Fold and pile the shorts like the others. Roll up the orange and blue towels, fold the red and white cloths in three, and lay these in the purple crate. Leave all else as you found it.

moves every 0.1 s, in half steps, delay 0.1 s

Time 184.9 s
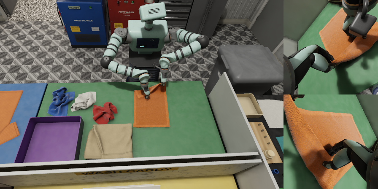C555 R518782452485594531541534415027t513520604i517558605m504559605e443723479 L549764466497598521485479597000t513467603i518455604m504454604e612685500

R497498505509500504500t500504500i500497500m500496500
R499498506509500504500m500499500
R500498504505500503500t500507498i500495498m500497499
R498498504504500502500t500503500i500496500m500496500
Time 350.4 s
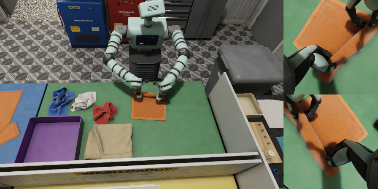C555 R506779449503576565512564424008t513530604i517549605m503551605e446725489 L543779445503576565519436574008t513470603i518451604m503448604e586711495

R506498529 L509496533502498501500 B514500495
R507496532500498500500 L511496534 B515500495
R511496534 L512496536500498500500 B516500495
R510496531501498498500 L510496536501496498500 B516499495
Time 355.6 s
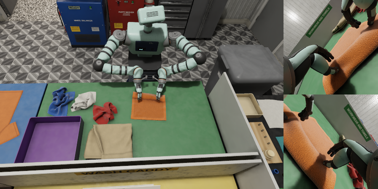C555 R505779442499597475511475404024t513522605i518557605m503558605e429730477 L543778442498592461520539590027t513481604i518441605m503441605e611705480

R502498505t500501500 L500500509494500499500t500497500i500503500m500503500
R500498504498500499500i500499500m500498500 L498500508494500499500i500501500m500501500
R498496504496500500500t500504500i500498500m500499500 L498500508491500500500t500496499i500503499m500502499
R498496504t500501500m500499500 L500500509489500499500t501491498i500507499m500504499
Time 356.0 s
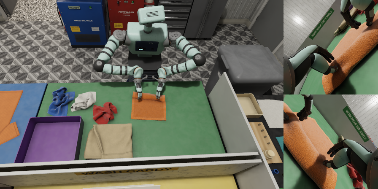C555 R505779442499596472511472405021t513522604i518557605m503556605e429731477 L543779443498589455520545587021t513477604i518444605m503443605e611709480

R500498504497500501500t500503500i500498500m500499500 L501500507488500501500i500506499
Rt500499500i500499500 L501500507488500501500e495514496
R501496503t500499500i500501500 L499498506503500499500t500496499i500503499m500503500
R499492502503500499500i500501500 L499498502516500499500
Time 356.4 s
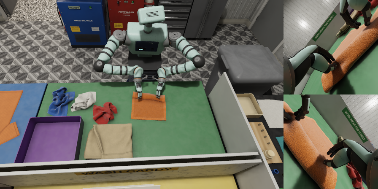C555 R505779443498595470511471405018t513524604i518555605m503555605e429732477 L543779444498586449520551584008t514469602i518450604m503447604e611713480

R499490502507500499500 L500498500522500499500t500497500i500503500
R501492503507500499500 L500498500523500498500m500502500
R501494503507500499500 L501498498525500499500t500497499i500503499
R499492502507500499500m500501500 L499498497527500499500t500496499i500504499m500503499e494464504
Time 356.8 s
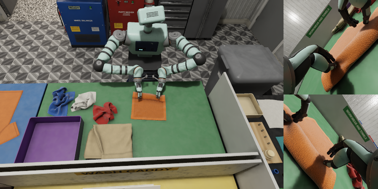C555 R505778443499597475511475404019t513523604i518555605m503555605e429731477 L543780444499593464520536591004t514468603i518452604m503450604e611707480

R499492502506500501500 L498496499525500499500t500496499
R499492502506500501500t500499500i500501500 L498496499525500499500
R501492503507500499500 L501498498527500499500t500496499m500502500
R501492503507500499500 L501498498528500498500t500495499
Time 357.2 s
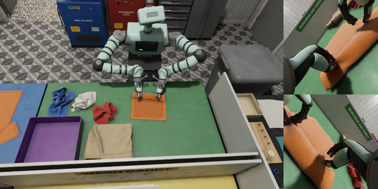C555 R505777443499598480511480403021t513523604i518556605m503556605e429729477 L543780444499599483520517596002t514467603i518453604m503451604e610700481

R499492502506500501500 L500498500526500497500i499504499
R498494504506500501500t500499500m500501500 L498498499527500499500
R500496509504500500500 L500498500529500498500t500498499i500502500m501500500
R501496516503500499500t500499500i500501500m500501500 L502496501532500497500t500503501i500497501m500497501e480472500
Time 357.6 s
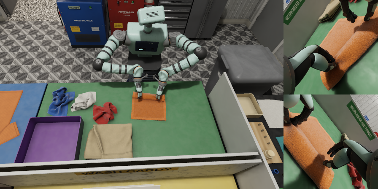C555 R505776443499599485511485402022t512522604i518556605m503557605e428728477 L543780444500600504520496598002t513467603i517453604m503452604e608695482

R500498520503500499500m500501500 L501494503529500498500t499509501i500492501m500493501
R500498520504500500500t500499500i500502500m500501500 L497492505522500499500t499507501i500495501m500496501
R501500521i500501500 L500494504518500500500t500510500i500490500m500492500
R502498519503500499500t500498500i500501500m500501500 L500494504516500499500t500503500i501495500m500498500
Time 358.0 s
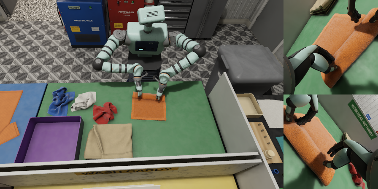C555 R505776447499599487511487401024t512521604i518558605m503558605e428727477 L543780445501597524520477595015t512474604i517447605m503447605e605690482

R502498519 L499494506514500498500t500507500i500491500m500494500
R500498518504500500500t500498500i500502500m500502500 L499494506509500500500t500503500i500497500m500497500
R500502513509500500500m500502500 L502496510493500501500t500508500i500494500m500493500
R501504507512500499500t500498500i500502500m500503500 L503498512479500501500t500503500i500499500m500497500
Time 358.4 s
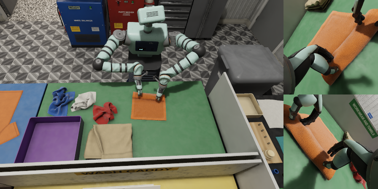C555 R506777451500600490511490401027t512519604i518559605m503559605e428727477 L543779446501595531520469593027t513480604i518440605m503441605e604690482

R499506506513500500500t501497500i500502500 L500500513475500501500t500507500i500494500m500493500
R500508504513500500500i500502500m500502500 L500502513476500500500t500502500i500498500m500497500
R501508503512500499500t500497500i500503500m500502500 L500502513480500500500t500507500i500493500m500493500
R500506504509500500500m500502500 L500502513482500500500t500502500i500498500m500498500e501506498
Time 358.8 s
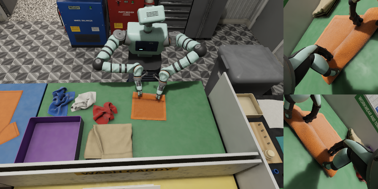C555 R506779452500600500511500401032t513517604i518562605m503562605e428727477 L543780448501599514520486597038t512486604i518435605m503435605e606690483

R500504504497500501500t500498500i500502500m500502500 L499502511481500502500t500505500i500494500m500495500
R499502506487500500500t500498500i500502500m500502500 L499502506481500502500t500502500i500497500m500498500
R501502507482500500500t500498500 L501502507482500500500t500503500i500496500m500497500
R501502507479500501500t500498500i500502500m500502500 L501504507482500500500t500502500i500497500
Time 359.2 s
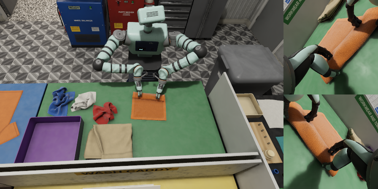C555 R506781453500600496511496401037t513515604i518564605m503564605e428729477 L543780449500600500520500598047t512490604i518430605m503431605e607692482

R500506509475500501500t500497500i500503500m500503500 L499506506475500501500t500503500i500496500m500498500
R499508511471500502500e509522500 L499508506469500501500m500498500
R499508511471500502500t500496500i500504500m500504500 L500508509469500501500t500503500i500497500m500497500
R500506509473500501500 L500508509471500502500e494540489
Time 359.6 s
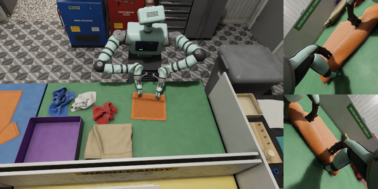C555 R506782453499597477511477403043t512512604i518567605m503567605e430733477 L543782449499598480520520596053t512493604i518426605m503429605e608698481

R501502507484500501500 L500504504481500502500
Li500501500
Rt501498500 L500504500t501501500i500502500
hold
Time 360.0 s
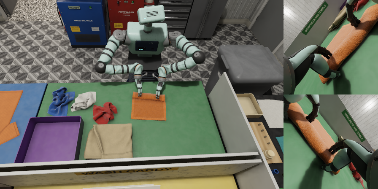C555 R506783454499594467511468406046t512511604i518570605m503570605e431736478 L543782450498595469520530593055t511494604i518426605m503427605e608703480

Rt501497500 Lt502502501
Rt501498501m500499500 Lt502500501
R500500500498500499500t501499501i500498500 L500504500498500499500t502497500i500501500m500501500
R501500498496500500500t501500500i500499500 L501504498494500499500t502493500i500504500m500502500
R499502497493500501500t501501500 L500504496491500500500t502489500i500506500m500503500
R499502497491502500500t501506500i500497500m500498500 L501504494491500500500t501488500i500507500m500504500
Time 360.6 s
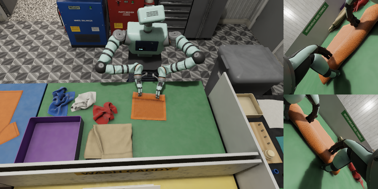C555 R506783454499594465512466407046t512510605i518569605m503569605e431737478 L543782450498594467520533592049t512490604i518429605m503428605e608704479

R499502497491502500500t501510499i500494499m500496499 L500502496491500500500t501492499i500506500m500505500
R500502496491500500500t501511498i499493499m500496499 L500500496489500499500t501492498i500507499m500506499
R499500497490500502500t500508499i500494500m500496500 L499498497488500501500t500493498i500507499m500506499
R500498500488500501500t500507499i500494500m500495500 L500498500488500501500t500496500
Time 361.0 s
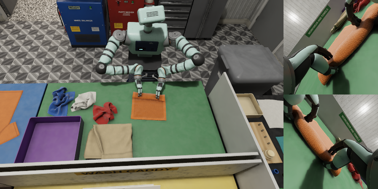C555 R506783453498591459511460409031t513521603i518563605m503565604e431739478 L543783448498592460520539590031t514479603i518437605m503434604e608707479

R500498500488500501500t500506500i500495500m500495500 L500498500488500501500t500496500i500504500m500504500e506532501
R500498500489500499500t500506499i500495499m500495499 L501498498487500500500t500499500i500502500
R500498500488500501500t500505499i500495499m500496500 L501500498487500500500t500497500i500504500m500504501e508536502
R500498500487500500500t500503500m500497500e505502498 L499500497484500501500t500499500i500502500m500502500
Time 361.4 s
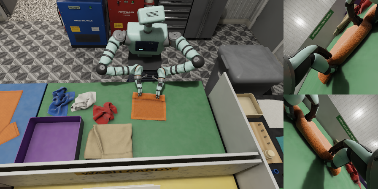C555 R506783452498588452511452413019t514527603i518557604m503559604e432741479 L543783447498588452520548586023t514475603i518441605m503439604e609712479

R500498500487500500500m500497500 L501500498484500501500t500496500i500504500m500503500e505540504
R501498498484500501500 L500500500482500500500m500503500
R498500499484500501500t500502500i500497500m500497500 L500500500479500501500t500495499i500504499m500503500e508546506
R498500499482500500500t500501500i500498500m500498500 L498500499479500501500i500504499m500503500e513552510
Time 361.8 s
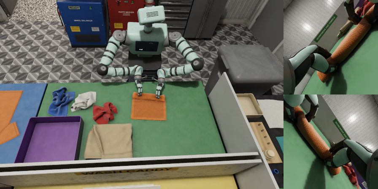C555 R506783451497582442512443419014t514529603i518555604m503556604e433743479 L543783446497581441520558579017t514473603i518444605m503442605e611721480

R500500500487500500500t500504499i500496500m500497500 L499498497487500500500t500494499i500505499m500503499
R501496498t500504499i500495499 Lm500503499
Rt500505499m500497500 L498494499500500500500
R498494499t500505499i499495499 L499494497502500501500t500496499i500504499m500503500
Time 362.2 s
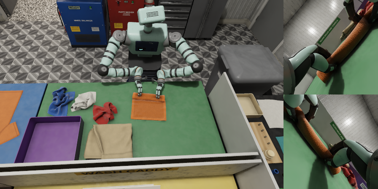C555 R506783450497577437512437423010t514530603i518553605m503554605e434745479 L543783446497576435519564574011t514469603i518447604m503445604e612727481

R498494499t500505499m500497499 L499494497504500500500t500495499
R499494497502500501500t500505499i500494499 L500494500504500500500
Rt500506498m500497499 L500494500i499504499m500502499
Rm500497499 Lt500495498i499505499m500503499
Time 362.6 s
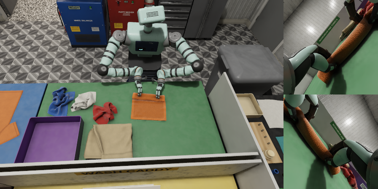C555 R505782450497578437512438423009t513531603i517552605m503553605e433744479 L543782445497578437519562576009t514468603i518447604m503446604e613726481

Ri499494498
Rm500497499 Li500505499
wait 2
R499492497512500499500 L499492497512500499500t500494498
R499486493523500498500 L499488493523500498500
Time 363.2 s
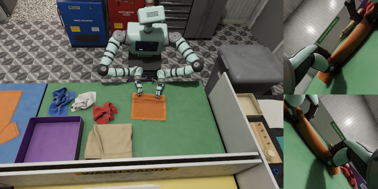C555 R505782450497579438512439422008t513531603i517552605m503552605e433744479 L543782445497578438519561577008t514469603i518448604m503447604e613725481

R500484491527500499500 L499486493528500498500
R500482491527500499500e494452490 L499484493528500498500
R498484486529500498500e491448491 L501484489529500498500
R499484484532500497500e490450493 L500486487531500499500
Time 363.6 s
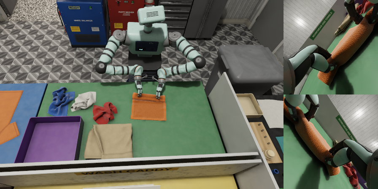C555 R505780447498590456512456411008t513531603i517551605m503551604e432736477 L543780443498589455520544587008t514469603i518449604m503448604e613716481

R499486484532500497500e489456495 L499486484532500497500
R498486481529500498500 L499486484532500497500
R497488483529500498500i500496499 L498488486529498498500
R500490487528500498500 L500490487527498499500
